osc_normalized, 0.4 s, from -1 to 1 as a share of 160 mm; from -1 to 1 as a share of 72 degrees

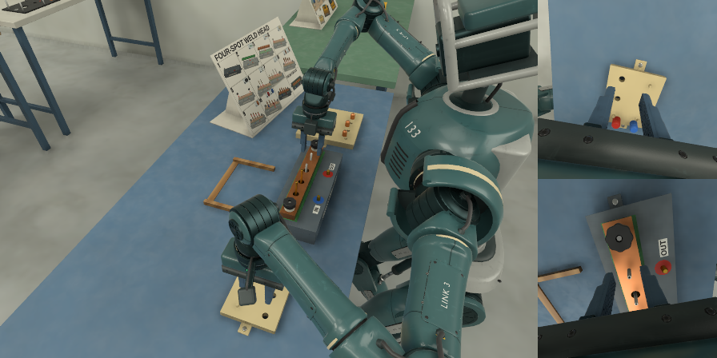R 356 -80 108, -1 0 -100, -100 0 1, 36. L 329 402 121, 0 1 -100, 100 1 0, 35. Base. Camera 184 723 736, 26 -69 -68, -94 -35 -1

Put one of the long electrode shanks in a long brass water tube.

[0.166, -0.473, 0.113, 0.000, 0.000, 0.000, 0.35, 0.000, 0.000, 0.000, 0.000, 0.000, 0.000, 0.36, 0.000, 0.000, 0.000]
